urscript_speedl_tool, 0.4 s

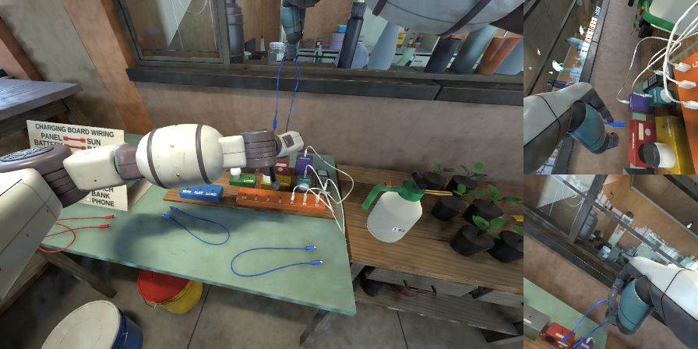R 75 91 579, 4 95 29, 13 -30 95, 0, tips 24 48 134, 28 64 136, 9 55 80. L 70 388 566, -15 70 70, -87 25 -43, 11, tips 21 -36 153, 23 -80 155, 9 -54 93. Base. Camera 586, 0 66 75, 100 0 0

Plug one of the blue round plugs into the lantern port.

speedl(in_tool([0.000, 0.000, 0.000, 0.00, 0.00, 0.00]), a=5) # right
rq_move(255) # right
set_thumb([0.000, 0.000, 0.000]) # right
set_index([0.000, 0.000, 0.000]) # right
set_middle([0.000, 0.000, 0.000]) # right
speedl(in_tool([0.002, -0.008, 0.000, 0.00, 0.00, 0.00]), a=5) # left
rq_move(254) # left
set_thumb([0.000, -0.011, 0.000]) # left
set_index([0.004, 0.015, 0.000]) # left
set_middle([0.000, 0.000, 0.000]) # left
set_base([0.000, 0.000, 0.000])
